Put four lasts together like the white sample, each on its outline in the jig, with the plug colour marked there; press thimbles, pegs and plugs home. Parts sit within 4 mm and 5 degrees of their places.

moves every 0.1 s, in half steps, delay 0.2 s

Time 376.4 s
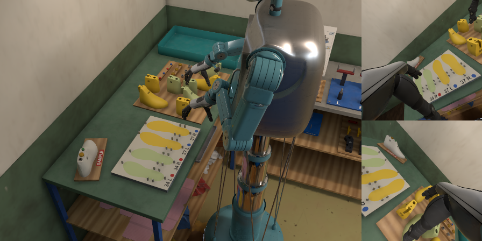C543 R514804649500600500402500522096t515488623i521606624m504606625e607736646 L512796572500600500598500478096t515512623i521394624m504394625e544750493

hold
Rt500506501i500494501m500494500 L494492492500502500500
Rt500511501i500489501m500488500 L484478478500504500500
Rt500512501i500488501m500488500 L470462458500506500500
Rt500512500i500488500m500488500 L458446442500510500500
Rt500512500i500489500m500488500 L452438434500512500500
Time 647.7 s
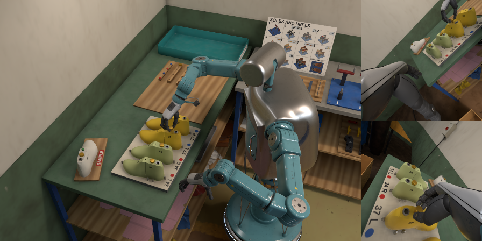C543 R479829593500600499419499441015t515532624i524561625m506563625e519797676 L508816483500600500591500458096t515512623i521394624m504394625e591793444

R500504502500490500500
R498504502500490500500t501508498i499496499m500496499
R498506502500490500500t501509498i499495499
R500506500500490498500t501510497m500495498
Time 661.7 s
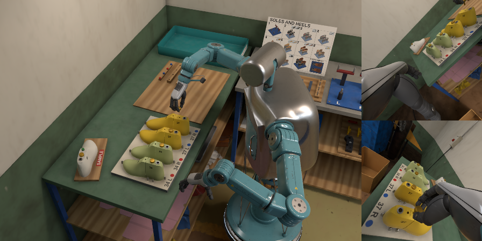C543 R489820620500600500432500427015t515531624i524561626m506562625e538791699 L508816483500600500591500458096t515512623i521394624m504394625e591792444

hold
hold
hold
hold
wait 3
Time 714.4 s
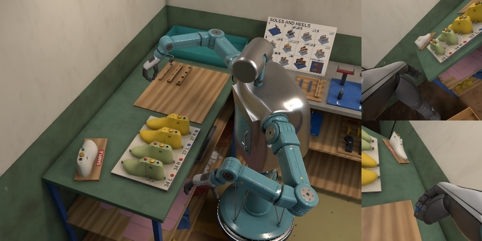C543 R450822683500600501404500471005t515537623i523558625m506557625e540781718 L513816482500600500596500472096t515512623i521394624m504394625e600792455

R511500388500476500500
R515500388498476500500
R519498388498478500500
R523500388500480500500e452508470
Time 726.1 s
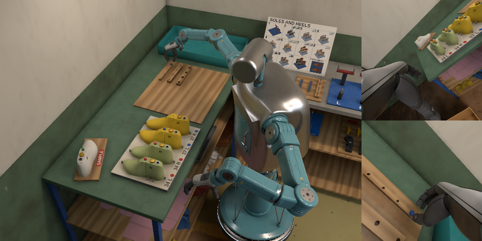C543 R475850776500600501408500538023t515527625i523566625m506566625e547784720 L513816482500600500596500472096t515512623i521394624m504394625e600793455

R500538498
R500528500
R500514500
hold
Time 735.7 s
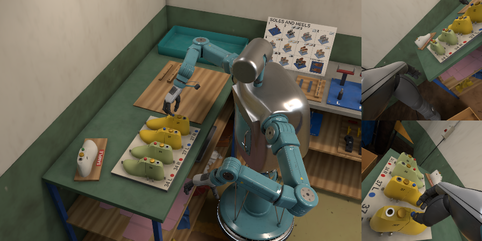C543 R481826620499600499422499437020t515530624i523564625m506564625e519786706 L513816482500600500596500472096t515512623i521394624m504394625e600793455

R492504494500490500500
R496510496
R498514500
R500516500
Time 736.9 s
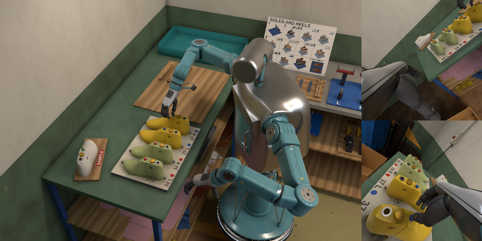C543 R478830618500600499432499427019t516530624i523564625m506564625e518788705 L513816482500600500596500472096t515512623i521394624m504394625e600793455

R500530502
Rt499499501
hold
R500526502
R500508502e504494504
R500484504500500500500t499499501
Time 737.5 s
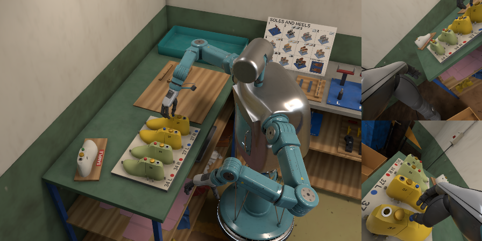C543 R477830618500600500432500427020t515529624i523564625m506564625e517788704 L514816482500600500596500472096t515512623i521394624m504394625e600793455

R502448510
R508420520t500497500i500503500m500503500
R520434548t500492499i500509500m500509500
R530462578t501487499i500514500m500514500
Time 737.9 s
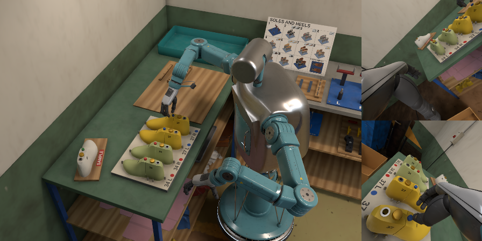C543 R478825619501600500432501427021t515529625i523564625m506564625e518786705 L513816482500600500596500472096t515512623i521394624m504394625e600793455

R538484596t501484500i500516500m500517500
R540496600t500482500i500517500m500517500
R540502598t500482500i500517500m500517500
R536500588t500482500i500517500m500517500
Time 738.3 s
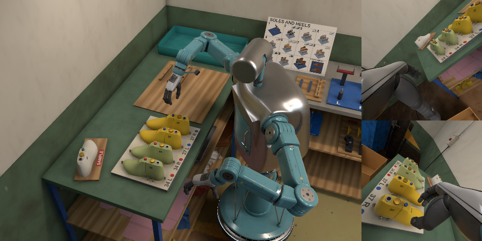C543 R483816633500600500432500427047t515516624i524578625m506578625e532782714 L513816482500600500596500472096t515512623i521394624m504394625e600793455

R526500568t500483498i500516499m500517500
R518500544t500489498
R508502522i500505499
R502500508
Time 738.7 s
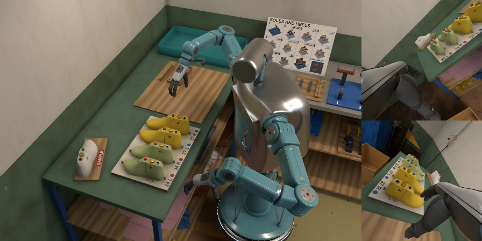C543 R490815650499600500432499427087t515496625i524598625m506597625e555778721 L513816482500600500596500472096t515512623i521394624m504394625e600793455

Rt500499500
hold
hold
hold
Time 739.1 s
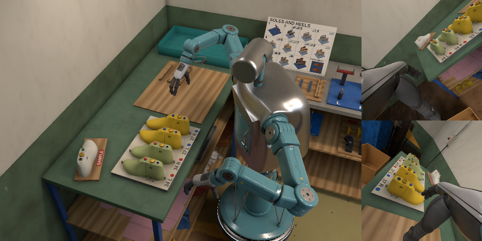C543 R492816654500600500432500427096t515488623i524606624m506606625e559778722 L513816482500600500596500472096t515512623i521394624m504394625e600793455

hold
hold
hold
hold
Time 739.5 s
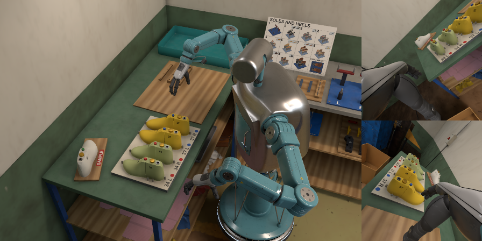C543 R492815654500600500432500427096t515488623i524606624m506606625e559778722 L513816482500600500596500472096t515512623i521394624m504394625e600793455

hold
hold
hold
hold
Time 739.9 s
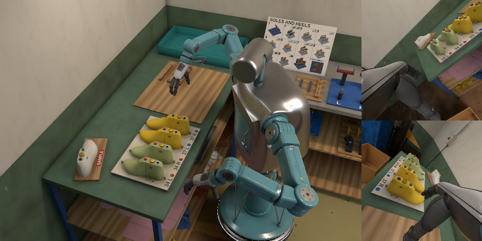C543 R492815654500600500432500427096t515488623i524606624m506606625e559778722 L513816482500600500596500472096t515512623i521394624m504394625e600793455

done
